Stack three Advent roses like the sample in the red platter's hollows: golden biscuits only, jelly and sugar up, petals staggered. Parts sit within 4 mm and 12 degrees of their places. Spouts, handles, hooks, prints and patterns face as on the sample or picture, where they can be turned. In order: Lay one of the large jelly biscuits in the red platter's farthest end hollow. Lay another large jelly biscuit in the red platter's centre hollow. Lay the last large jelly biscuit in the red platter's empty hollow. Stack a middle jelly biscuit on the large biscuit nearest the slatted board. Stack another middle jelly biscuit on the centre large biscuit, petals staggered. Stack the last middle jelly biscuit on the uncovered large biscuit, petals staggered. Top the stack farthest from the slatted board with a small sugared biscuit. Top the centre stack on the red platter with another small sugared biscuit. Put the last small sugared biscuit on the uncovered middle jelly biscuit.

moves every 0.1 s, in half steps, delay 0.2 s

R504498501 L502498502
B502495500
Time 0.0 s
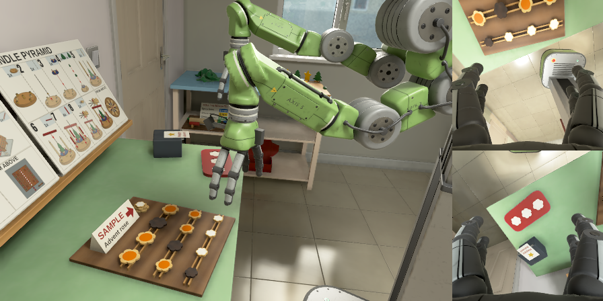C524 R511569531500600500449500414126t518426647i518574647m482574647r482426647e585524521 L509590417500600500551500586126t518574647i518426647m482426647r482574647e581555426

B506483500
R503500504 B512468500
B516458500
L507494515 B516458499
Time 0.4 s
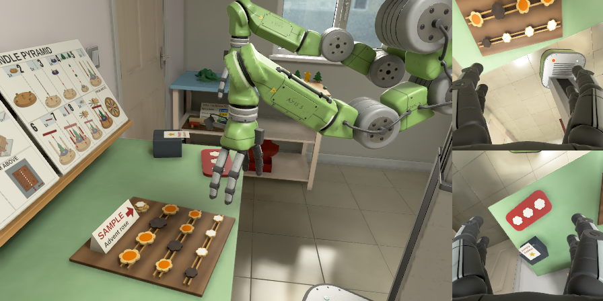C524 R511568533500600501449501414126t518426647i518574647m482574647r482426647e586524523 L510591419501600501551499586126t518574647i518426647m482426647r482574647e581555429

B513467499
B507482500
hold
hold
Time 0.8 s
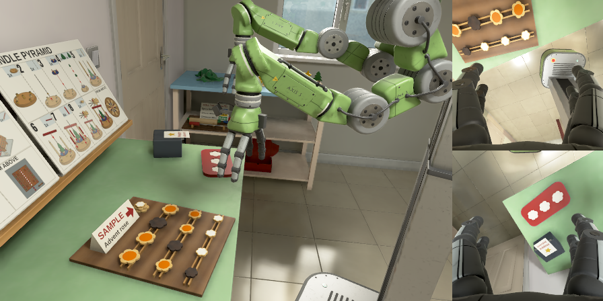C524 R515569555500600499449499414126t518426647i518574647m482574647r482426647e589524541 L513589441500600499552501586126t518574647i518426647m482426647r482574647e584555446

hold
hold
hold
hold
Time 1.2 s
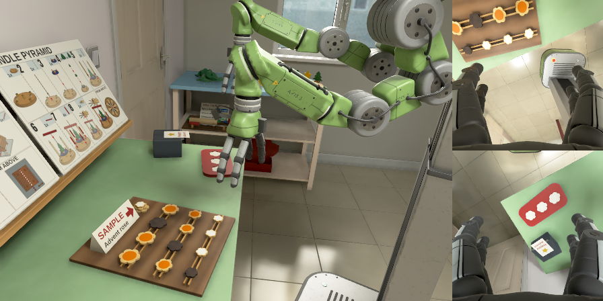C524 R514568549500600501449501414126t518426647i518574647m482574647r482426647e589524541 L513591435500600501551499586126t518574647i518426647m482426647r482574647e584555447

hold
hold
hold
hold
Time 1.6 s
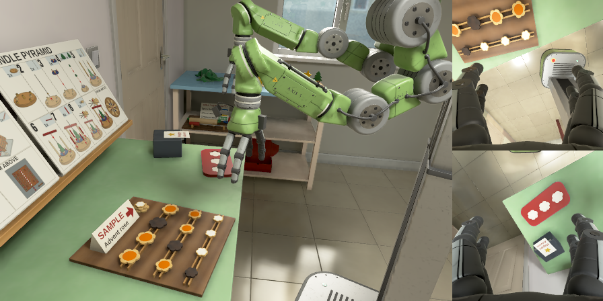C524 R514569553500600500449500414126t518426647i518574647m482574647r482426647e589524542 L513590439500600500551500586126t518574647i518426647m482426647r482574647e584555447

hold
hold
hold
hold
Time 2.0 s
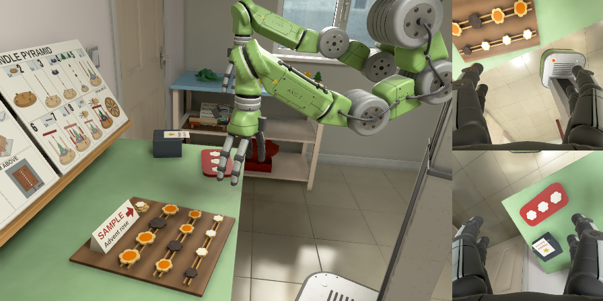C524 R514569551500600500449500414126t518426647i518574647m482574647r482426647e589524541 L513590437500600500551499586126t518574647i518426647m482426647r482574647e584555447

hold
hold
hold
hold
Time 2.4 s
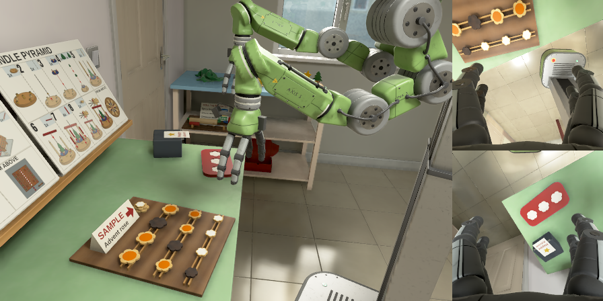C524 R514569552500600500449500414126t518426647i518574647m482574647r482426647e589524542 L513590438500600500551500586126t518574647i518426647m482426647r482574647e584555447

hold
R506498523500504500500 L493498505500512500500t500495500i500505500m500505500r500495500
R510498547500510500500e498510521 L483498509500522500500t500490500i500510500m500510500r500490500
R517500574500516500500 L470498514500528500500t500488500i500512500m500512500r500488500
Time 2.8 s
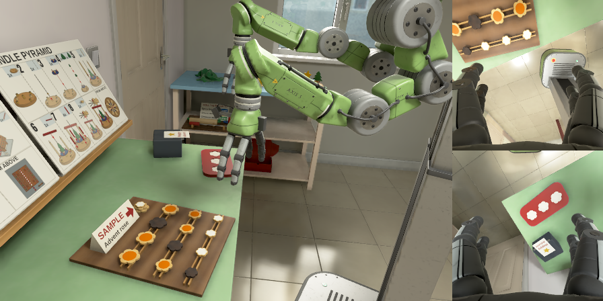C524 R514569552500600500449500414126t518426647i518574647m482574647r482426647e589524542 L513590437500600500552500586126t518574647i518426647m482426647r482574647e584555447

R522500591500520500500 L462498515500528500500t500490500i500511500m500511500r500489500
R528498601500522500500 L454496516500528502500t500493500i500511500m500511500r500489500
R532498600500522500500 L452498517500528502500t500495500i500511500m500511500r500489500
R538498597500522500500 L451500519500528502500t500495500i500511500m500511500r500489500
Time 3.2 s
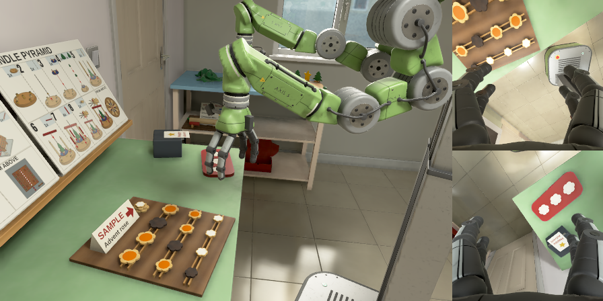C524 R517569568500600500439500421126t518426647i518574647m482574647r482426647e589526548 L505590440501600500568499574105t518560647i518440647m482440647r482560647e578554447

R542498596500522500500 L450500517500528502500t500494500i500511500m500511500r500489500
R545500594502522500500 L450498517500528502500t500493500i500511495m500511495r500489495
R549500593502524500500 L450498517500528502500t500492500i500511491m500511491r500489491
R553498590500524500500 L450500517500528502500t500491499i500512485m500512485r500488485
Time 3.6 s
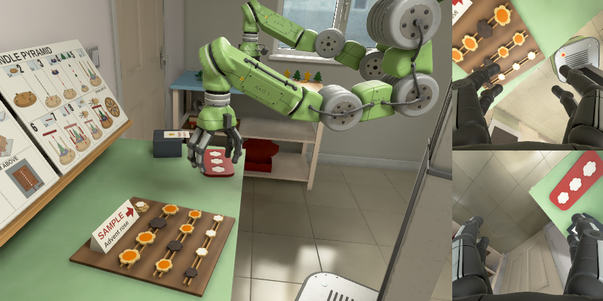C524 R525569588500600499427500432126t518426647i518574647m482574647r482426647e592526557 L494591444501600500581499558085t518554647i518453647m482453647r482547647e568553447

R554498588500522500500 L451500519500528502500t500491496i500512488m500512488r500488488e454488506
R558498587502522500500 L451500519500528502500t500491492i500504493m500504493r500496493
R564500584502522500500 L450502517500528502500t500491489i500504497m500504497r500496497
R567500581500522500500e527496536 L452504517500528502500t500488487
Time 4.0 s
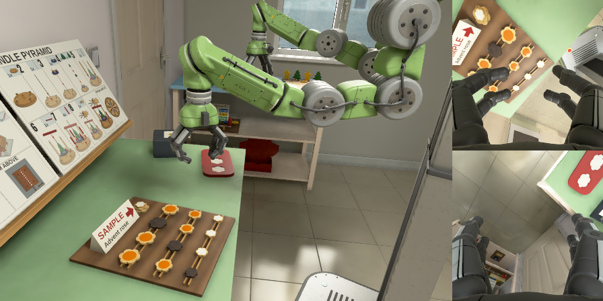C524 R535569607500600499417500445126t518426647i518574647m482574647r482426647e597526565 L483591448501600500591499541058t518542645i518469632m482469632r482531632e558551448

R566498575500522500500e528490534 L452504517500528502500t500490495i500503498m500503498r500497498
R556498561500518500500e521494529 L454504516500528502500t500492500i500513495m500513495r500487495
R542498543502512500500 L458506514500528502500t500504501i500501500m500501500r500499500
R524498522502506500500 L467508510500528502500t500502496
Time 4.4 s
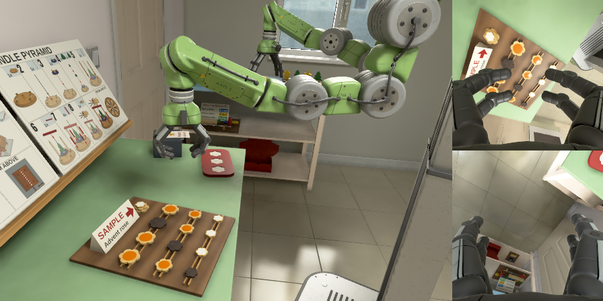C524 R548569624500600499409500459126t518426647i518574647m482574647r482426647e603526572 L473592451501600500598499521042t518529633i518471630m482471630r482529630e548549449

L477506506500526502500t500501496
L489504504500518502500t500498498i500503499m500503499r500497499
L498500500t500493499i500513495m500513495r500487495
Lt500499500i500499501m500499501r500502501
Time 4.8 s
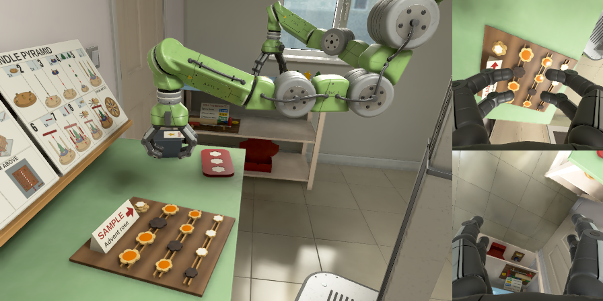C524 R552569628500600500407500462126t518426647i518574647m482574647r482426647e605526575 L466594453501600500600499502042t518530631i518473630m482473630r482527630e542547450

Li500495502m500495502r500505502
hold
Lt500501500
R504498499 L504498499i500498500m500498500
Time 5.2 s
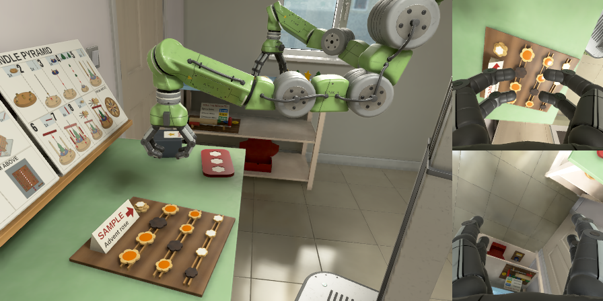C524 R552569628500600500407500462126t518426647i518574647m482574647r482426647e605526575 L466594453500600500600500501038t518528631i518474630m482474630r482526630e541547451

Lr500501500
R506498499 L504496501
hold
hold
hold
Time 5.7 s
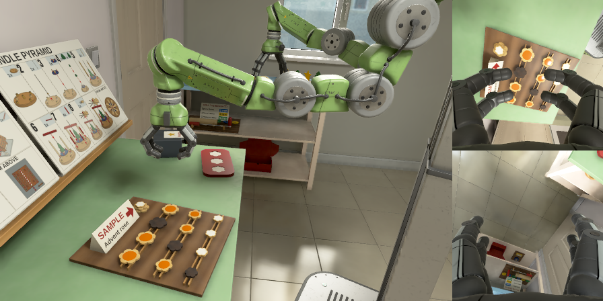C524 R552569628500600500407500462126t518426647i518574647m482574647r482426647e605526575 L466594454500600500600500501042t518529631i518471631m482471631r482528631e542547451

R502502500 L502502500
R502510500 L502510498
R502524500e494524503 L504522497e500520500
R502536498e496538503 L504536499e500534500
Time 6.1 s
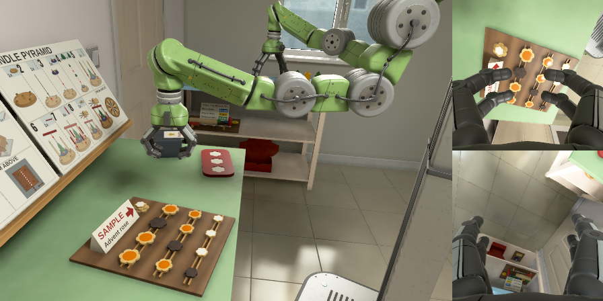C524 R552569628500600500407500462126t518426647i518574647m482574647r482426647e605526575 L466594454500600500600500501042t518529631i518471631m482471631r482528631e542547451

R504548497e496548503 L502548500e500546502
R502552500e496550503 L500552500e498550502
R502552500e496550503 L502552500e498550500
R502546500e496546503 L502544500e498546500
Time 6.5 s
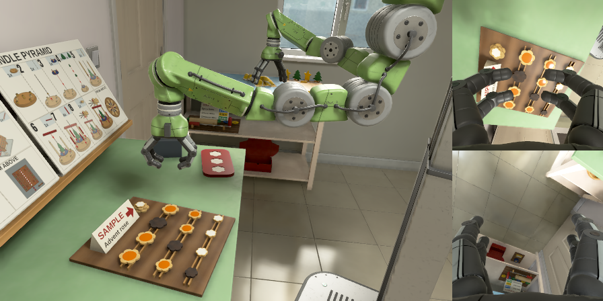C524 R552577628500600500407500462126t518426647i518574647m482574647r482426647e605533575 L466603454500600500600500501042t518529631i518471631m482471631r482528631e542553451

R504540499e496544503 L504540499e498544500
R504542497e496544503 L504540499e498544500
R504542497e496544503 L504542499e498544500
R502542500e496542503 L502542500e498542500
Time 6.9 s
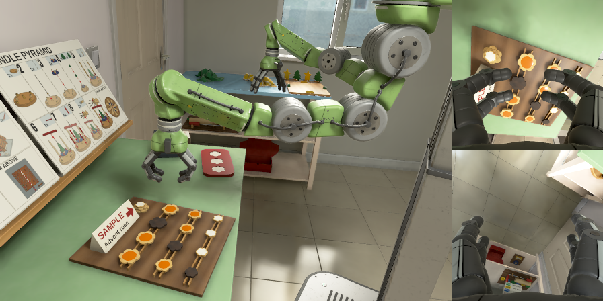C524 R552587628500600500407500462126t518426647i518574647m482574647r482426647e605543575 L466613454500600500600500501042t518529631i518471631m482471631r482528631e542563451

R502540500e496542503 L502542500e498542500
R502540500e496540503 L502538500e498540500
R502538500e496540503 L502536500e498538500
R504536499e496538503 L502536500e498538500
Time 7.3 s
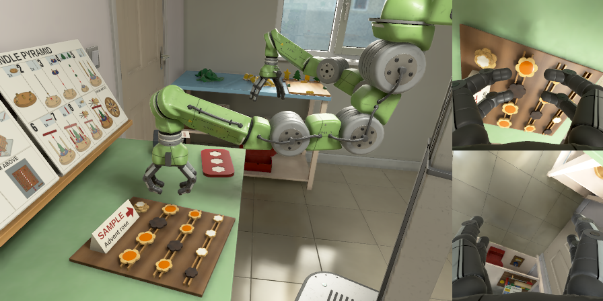C524 R552596628500600500407500462126t518426647i518574647m482574647r482426647e605552575 L466622454500600500600500501042t518529631i518471631m482471631r482528631e542572451

R504538497e496538503 L502538500e498540500
R504538497e496538503 L502538500e498540500
R502532500e494534503 L502532500e498536500
R502520500e495526505 L502520500e496528501
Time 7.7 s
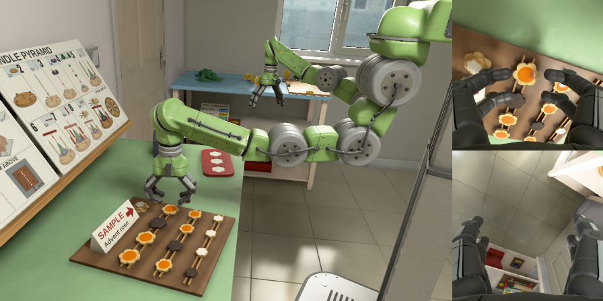C524 R552605628500600500407500462126t518426647i518574647m482574647r482426647e605560575 L466630454500600500600500501042t518529631i518471631m482471631r482528631e542581451

Re495514505 Le496514501
hold
R502498500
hold
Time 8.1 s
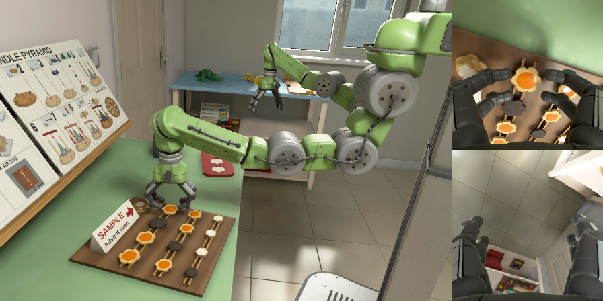C524 R552608628500600500407500462126t518426647i518574647m482574647r482426647e605566575 L466634454500600500600500501042t518529631i518471631m482471631r482528631e542587451

hold
L500510500t500496500i500503500m500503500r500497500
L500520498t500494500i500505500m500505500r500495500
L500518498r500495500
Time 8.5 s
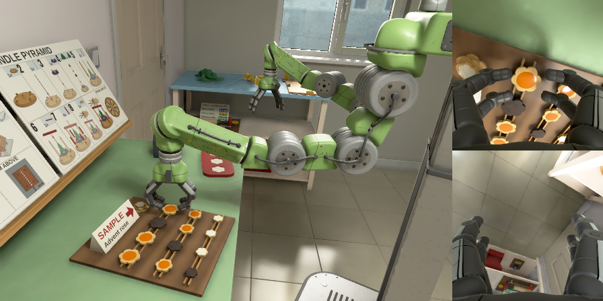C524 R552608628500600500407500462126t518426647i518574647m482574647r482426647e605566575 L466634454500600500600500501041t518529631i518471631m482471631r482528631e542586451

Li500505500m500505500r500495500
L502500500500500502500t500498500i500505500m500505500r500495500
hold
Lt500498500i500503500m500501500r500499500
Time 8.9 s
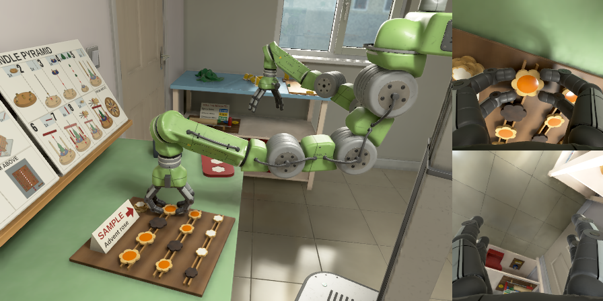C524 R552608628500600500407500462126t518426647i518574647m482574647r482426647e605566575 L466637453500600500600500501030t518523631i518477631m482477631r482523631e542588451

Lt500501499i500501499m500501499r500498499
Lt500499499i500505498m500505498r500495498
L502498500
L502492500t500498499
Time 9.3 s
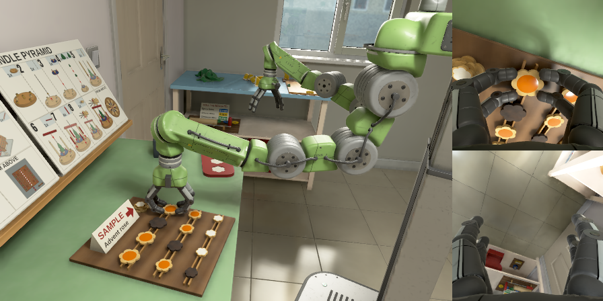C524 R552608628500600500407500462126t518426647i518574647m482574647r482426647e605566575 L466637453500600500600500501028t518523631i518479631m482478631r482522631e542588451

L502486500
L502478500t500499499i500503499m500504499
L502474500
L502482500
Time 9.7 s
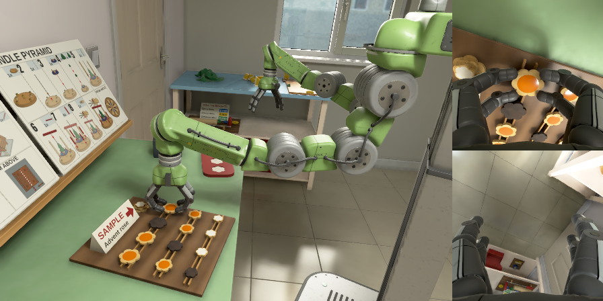C524 R552608628500600500407500462126t518426647i518574647m482574647r482426647e605566575 L466635453500600500600500501028t518523631i518479631m482478631r482522631e542588451

Lm500504498
L502498500
hold
L504498501
L515494514500504500500
L526492532500508500500
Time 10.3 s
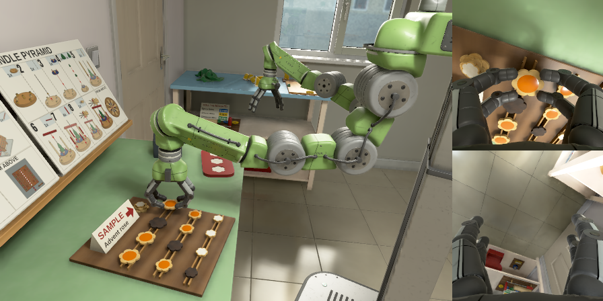C524 R552609628500600500407500462126t518426647i518574647m482574647r482426647e605566575 L466632453500600500600500501028t518523630i518479631m482478631r482522631e541586451

L542492553498510500500
L551492572500510500500
L558494585500510500500
L557498591500510500500i500504498m500505498
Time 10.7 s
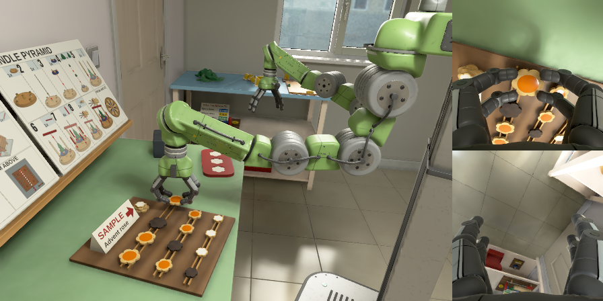C524 R552608628500600500407500462126t518426647i518574647m482574647r482426647e605566575 L470631460499600500600501496028t518523630i518479631m482478631r482522631e545587453

L556500596500510498500t500498499r500494497
L552500598500510498500i500505498m500506497
L547498601500510500500
L543498604502510500500t500499500i500503499m500504498r500495498
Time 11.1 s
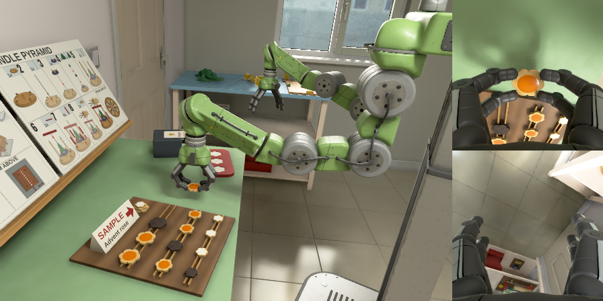C524 R552609628500600500407500462126t518426647i518574647m482574647r482426647e605566575 L482631478499600499599501489028t518523630i518479630m482478631r482522631e554590460

L537498605502510500500
L533500606502510500500
L529498607500510500500t500499499
L523498608500510500500i500504498m500505498
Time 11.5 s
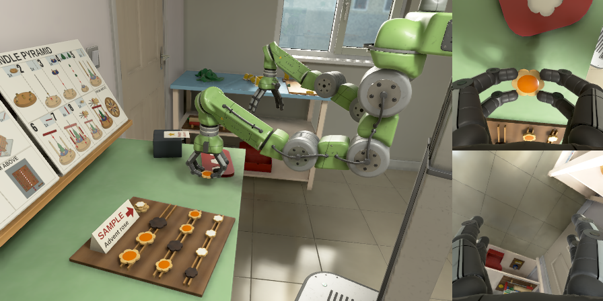C524 R552609628500600500407500462126t518426647i518574647m482574647r482426647e605566575 L491631500499600499598501482028t518523630i518479630m482478631r482522631e557591468

L517498609502510500500t500498499r500494498
L515498609502510500500i500505498
L509498608502510500500
L505498607502510502500
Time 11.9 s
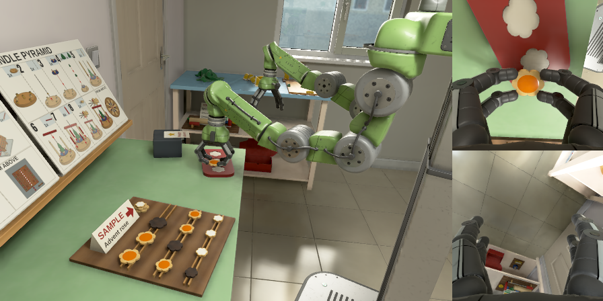C524 R552609628500600500407500462126t518426647i518574647m482574647r482426647e605566575 L495631523499600499597500475028t518523630i518479630m482479631r482522631e555590479

L500498604502512502500
L497500596502512502500
L495502576502510502500
L495504552502508502500
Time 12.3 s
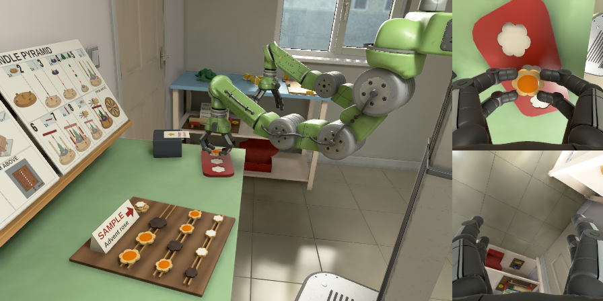C524 R552609628500600500407500462126t518426647i518574647m482574647r482426647e605566575 L497631546499600498595500467028t518523630i518479630m482479631r482522631e551585493

L498502525
Lr500493497
L499498496502502500500i500504499r500494498
L499498496502502500500t500499500i500503499m500504498r500495498
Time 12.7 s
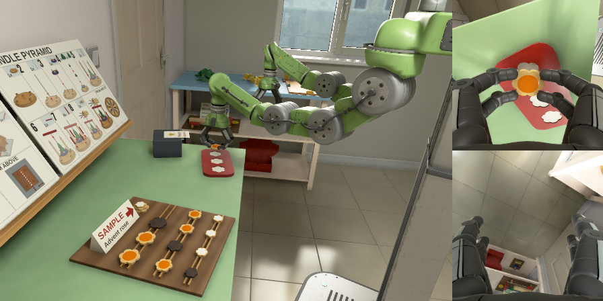C524 R552609628500600500407500462126t518426647i518574647m482574647r482426647e605566575 L496632558499600498593500462028t518523630i518479630m482479631r482522631e548579502

hold
L501502496
L499512496
L499524496
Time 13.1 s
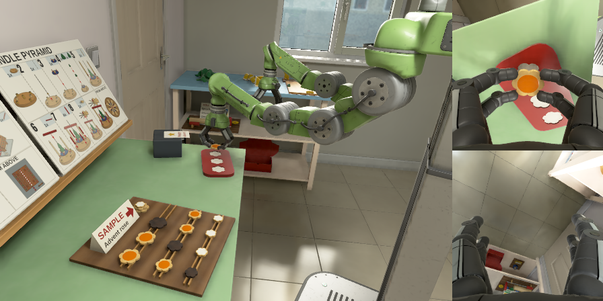C524 R552609628500600500407500462126t518426647i518574647m482574647r482426647e605566575 L496632558499600499592500461028t518523631i518479630m482479631r482522631e548579502

L501526494500498500500
L501524494
L501516494
L501510496
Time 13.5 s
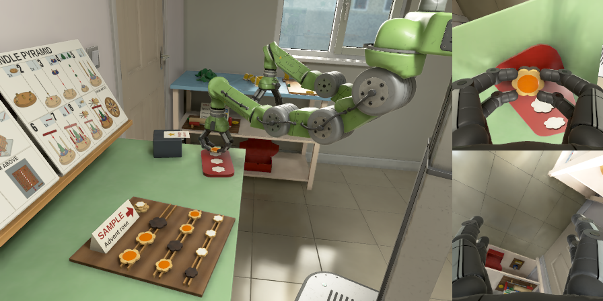C524 R552609628500600500407500462126t518426647i518574647m482574647r482426647e605566575 L496636558499600499592500462028t518523631i518479630m482479630r482522631e548581501

L502504498
hold
hold
hold
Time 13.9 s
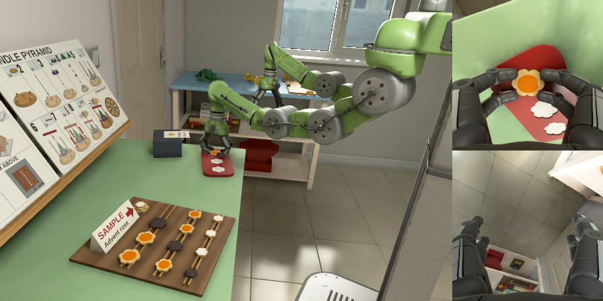C524 R552609628500600500407500462126t518426647i518574647m482574647r482426647e605566575 L496639558499600499593500462028t518523630i518479630m482479630r482522631e548582501

hold
L502502498i500501500m500502499r500497499
Lt499500500i500501500m500501500r500499500
L502502498t500501500i500499500m500499500r500501500
L502500498t500502500i500498500m500498500r500502500
L502494498t500503500i500497500m500497500r500503500
L501484494t500504500i500496500m500496500r500504500
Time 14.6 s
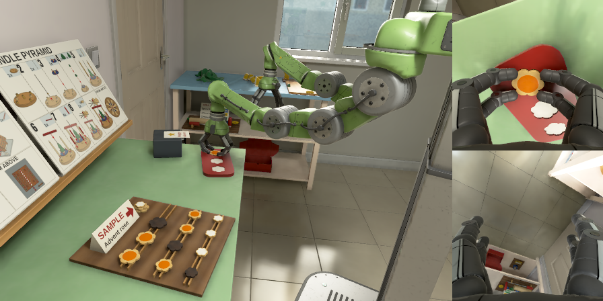C524 R553609628500600500407500462126t518426647i518574647m482574647r482426647e605566575 L496639558499600499593500462028t518523630i518479630m482478631r482522631e548582501

L499470482500494500500t500505500i500493500m500495500r500506500
L498462466500488500500t500503500
L495466440500486500500i500496500m500497500r500503500
L493476414500484500500
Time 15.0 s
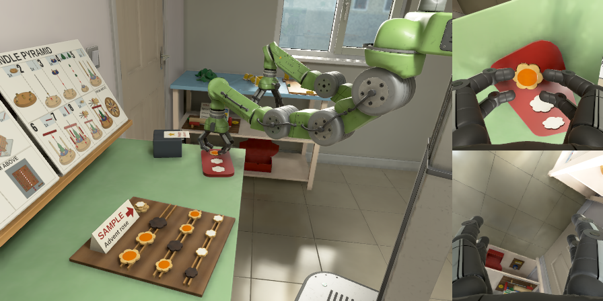C524 R552609628500600500407500462126t518426647i518574647m482574647r482426647e605566575 L495635556499600499594500465038t518528630i518474630m482474631r482527631e548582501

L490488396500484500500
L488494388500486498500
L486498387500486498500
L482500387500484498500
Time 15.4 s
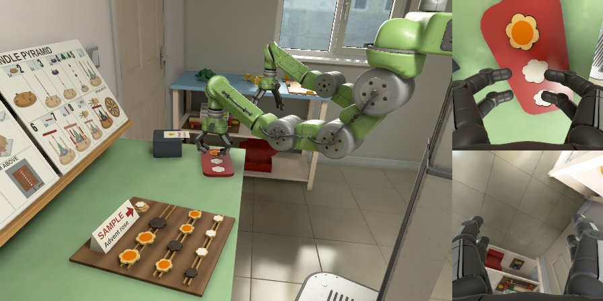C524 R552609628500600500407500462126t518426647i518574647m482574647r482426647e605566575 L493631539499600500597501475042t518529630i518471630m482472631r482529631e550587491

L480502388498484498500
L480500388498486498500
L478500388498486500500
L476500387498484500500
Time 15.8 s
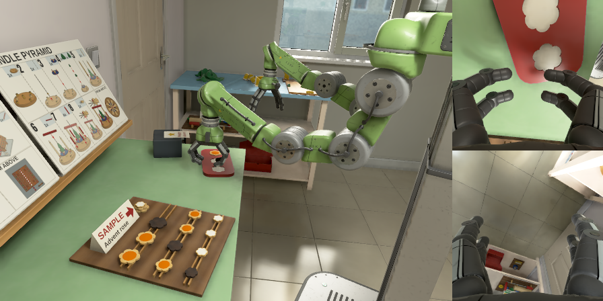C524 R552609628500600500407500462126t518426647i518574647m482574647r482426647e605566575 L489631516499600500599501486042t518529630i518471630m482472631r482529631e552592478

L474500389500484500500
L470498392500486500500
L468498392498486500500
L468500392498486498500
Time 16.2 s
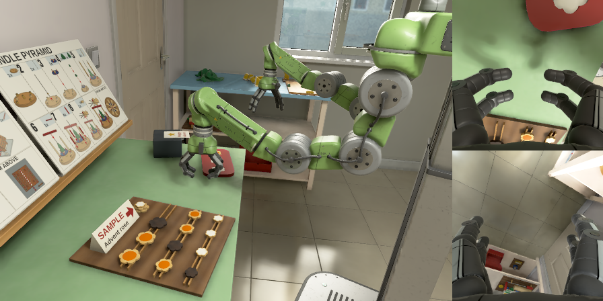C524 R552609628500600500407500462126t518426647i518574647m482574647r482426647e605566575 L484631493499600501600501496042t518529630i518471630m482472631r482529631e553594467

L468500392498484498500
L467498394500484500500
L463498395500484500500
L461498395498486500500
